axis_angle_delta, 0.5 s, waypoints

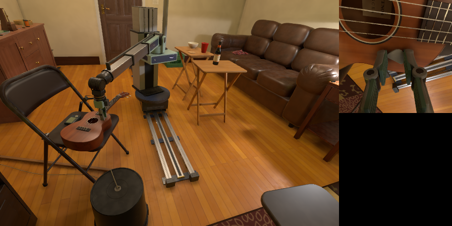R 630 -784 534, 0 0 -100, -76 65 0, 23. Base. Camera 1547 -1006 1165, -64 54 -55, 61 79 7

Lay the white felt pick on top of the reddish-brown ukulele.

position: 0.0 0.0 -0.1; rotation: -0.25 -0.11 0.96 0.4; gripper: 0.1
base: 0.0 0.0 0.0
